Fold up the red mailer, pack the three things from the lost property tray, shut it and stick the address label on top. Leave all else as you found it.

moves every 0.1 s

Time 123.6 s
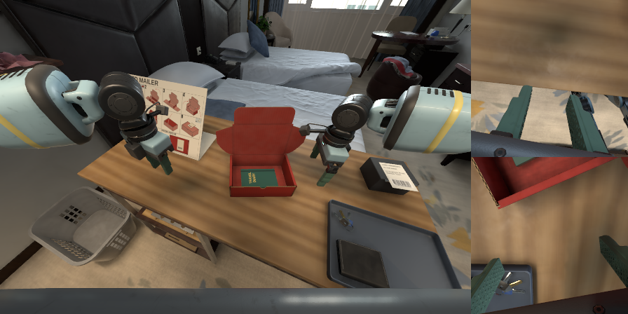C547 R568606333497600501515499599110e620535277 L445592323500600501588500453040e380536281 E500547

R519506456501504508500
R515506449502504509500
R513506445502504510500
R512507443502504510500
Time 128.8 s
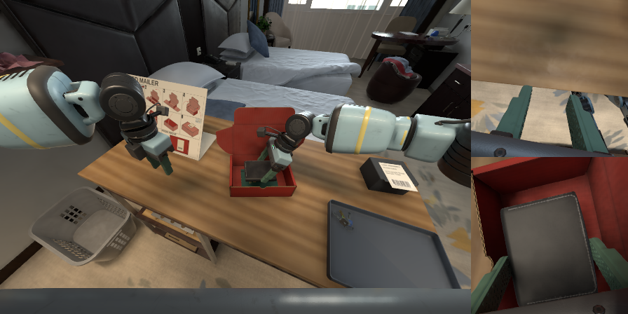C547 R521618342459591498498501600088e599545294 L445592323500600501588500453040e380536281 E500547

R500534503501500500500
R501525501
R501515501500500499510
R500507500500500500508
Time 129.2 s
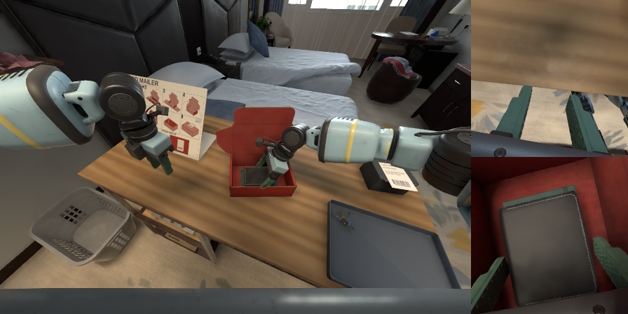C547 R521627343460592499498500600097e597551295 L445592323500600501588500453040e380536281 E500547

hold
R500500500500500500500
hold
hold
R501477499
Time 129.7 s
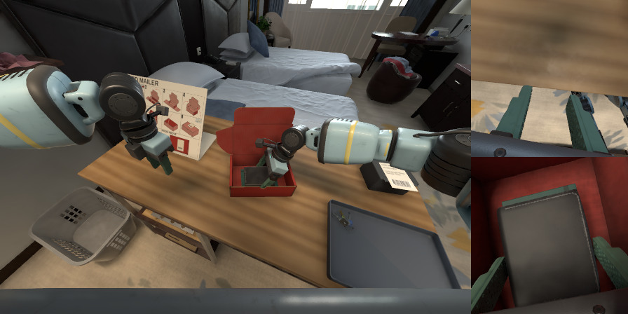C547 R521628343460591499497500600096e597552295 L445592323500600501588500453040e380536281 E500547

R502455498e510473496
R505452495e512471494
R510463491500500499470e515478491
R519476493499501497500e514483491
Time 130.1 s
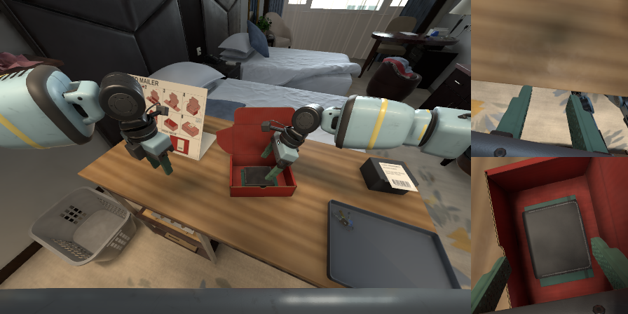C547 R525608340461592499498500600085e603541292 L445592323500600501588500453040e380536281 E500547

R527487496499502493500
R539494498499504489500
R551499499499506486500
R559500499499507484500e517488486
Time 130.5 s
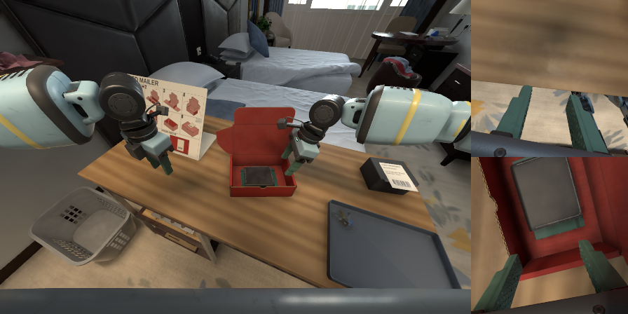C547 R544606339477597500505501600066e609536287 L445592323500600501588500453040e380536281 E500547

R562500496499507483500e515485486
R558501491498508484500
R549502486498511486500
R537505482498518491500
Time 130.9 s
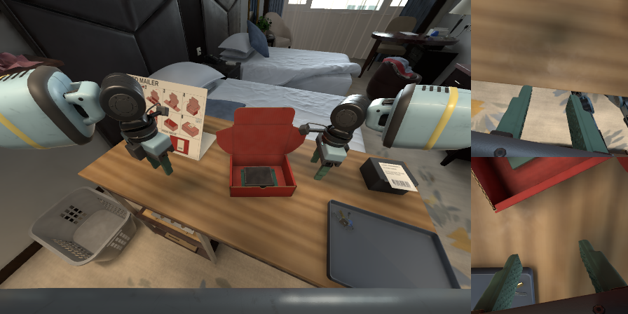C547 R568607334499600500521500598066e617532280 L445592323500600501588500453040e380536281 E500547

R525503481500525496500
R518505478500528499500e518499482
R516505475500528500500e518499480
R514505473500528500500e519502478
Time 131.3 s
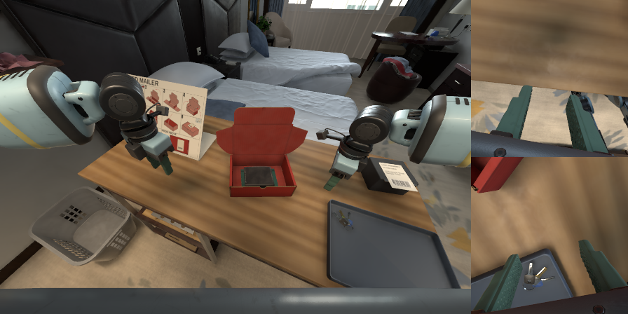C547 R575609326500600500555500583066e625531272 L445592323500600501588500453040e380536281 E500547

R514506472500528500500e518504478
R513507472500528500500e518509477
R513507472500529500500e517513475
R514507471499529500500e517513473 L500500500
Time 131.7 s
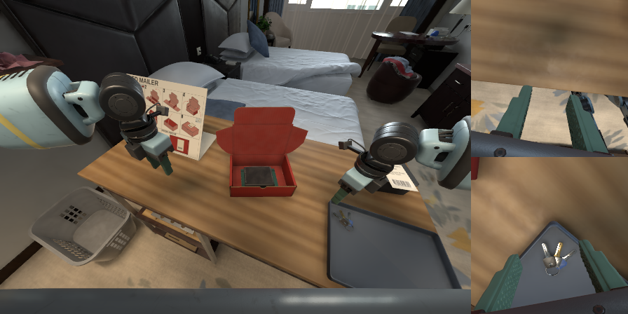C547 R582612312500600500588500547066e633535261 L445592323500600501588500453040e380536281 E500547

R514505472499528500500
R514506472500528499500
R513506473500526499500
R507504483500516500500
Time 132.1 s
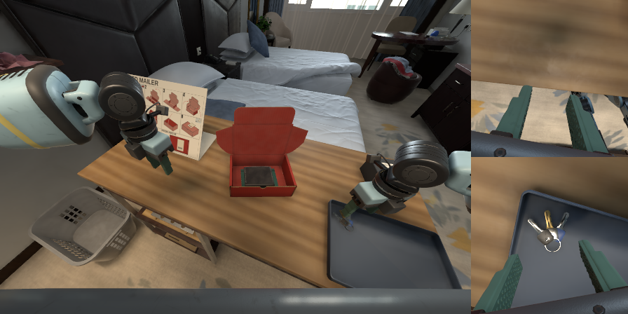C547 R588614300500600500600500510066e639540248 L445592323500600501588500453040e380536281 E500547

hold
hold
R500500501499500500500
hold
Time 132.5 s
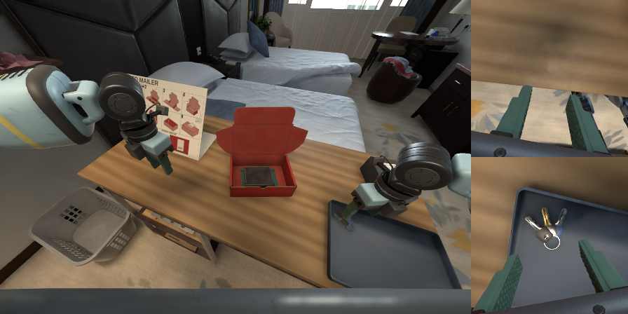C547 R588614300500600500600500508066e640540247 L445592323500600501588500453040e380536281 E500547

hold
R500519499500505500495
R500536498500510500500
R500536498500507500500
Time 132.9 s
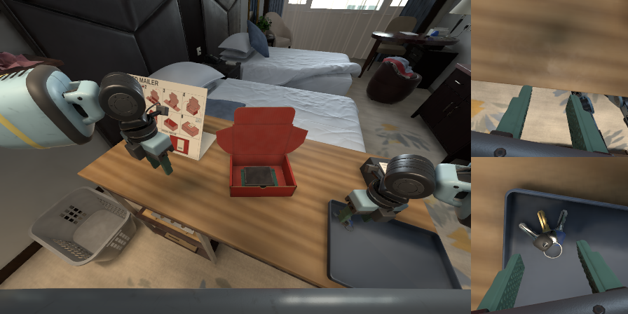C547 R588624299500600499600500499061e639542249 L445592323500600501588500453040e380536281 E500547

R500525499
R500518499
R500512500
R500506500
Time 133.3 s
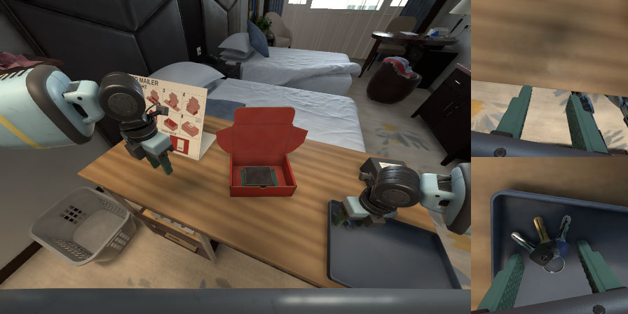C547 R588631299500600499600500499061e638544251 L445592323500600501588500453040e380536281 E500547

R500502500500500500465
R500500500
hold
hold
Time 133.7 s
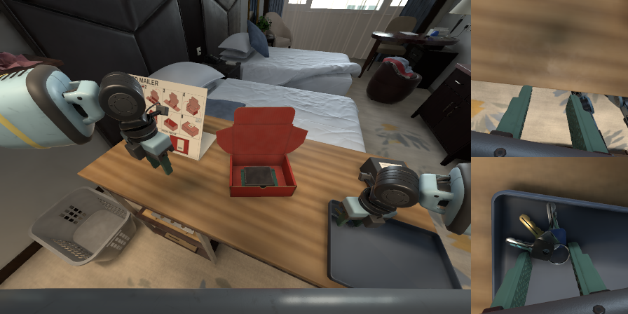C547 R588631299500600499600500498043e638544251 L445592323500600501588500453040e380536281 E500547

hold
hold
R499481502
R497462505
R495455507
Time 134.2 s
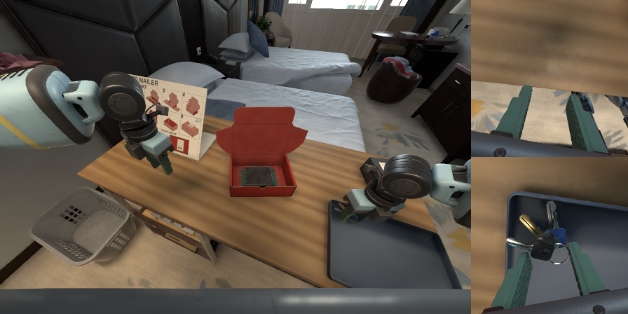C547 R587623300500600500600500498043e639543249 L445592323500600501588500453040e380536281 E500547

R494459508
R496475505
R499492502
hold
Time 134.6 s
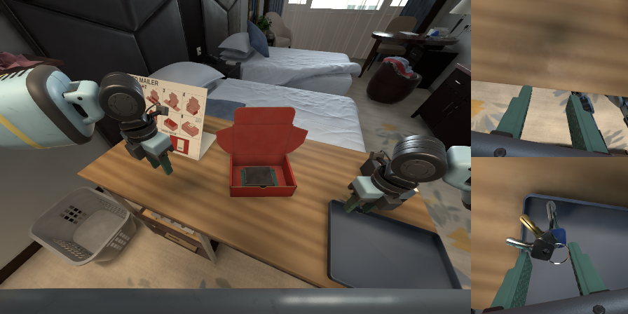C547 R586612302500600499600500499043e639540250 L445592323500600501588500453040e380536281 E500547

hold
R490498513501488500500
R480495526500476500500
R476493531500472500500
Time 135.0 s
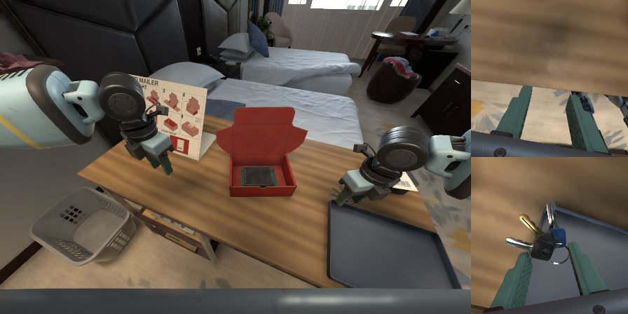C547 R581611308500600500599500517043e635539257 L445592323500600501588500453040e379536281 E500547

R476493530500472500500e480488533
R477493528500472500500
R477493528500471501500
R475495526500471501500
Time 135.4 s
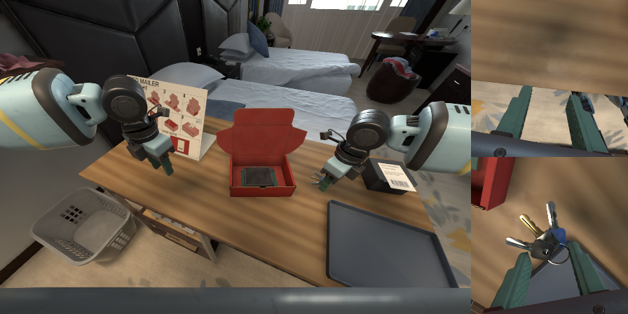C547 R569608323500600499579500561043e626536271 L445593324500600501588500453040e380537281 E500547

R472494525501472500500
R467496524501472500500e471495529
R461496523500471500500e468495529
R454497520500471500500e463500530
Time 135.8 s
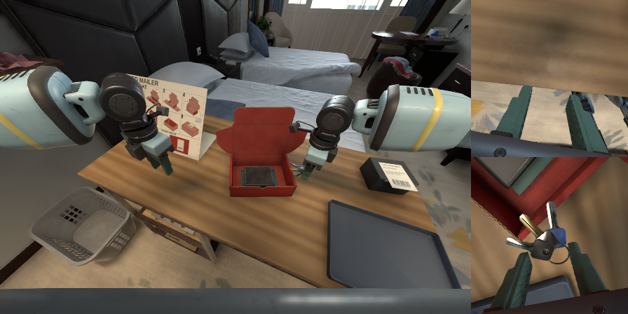C547 R554606332501600500545500589043e613534283 L445592323500600501588500453040e380536281 E500547

R448499517500472501500e459500529
R447500513500473501500
R451501511501475500500
R461504509501480500500
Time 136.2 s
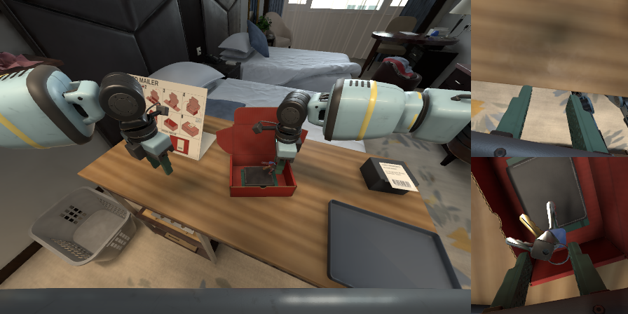C547 R531606338501600500507500600043e595535295 L445592323500600501588500453040e380536281 E500547

R473509507500486500500
R486517507500493501500
R494525508e489512505
R499532507
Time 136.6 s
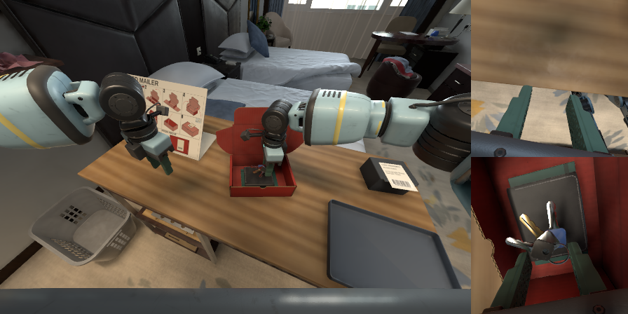C547 R526613341500600499497501600043e587539299 L445592323500600501588500453040e380536281 E500547

R499532505
R500525502
R501514501500500500514
R500507500
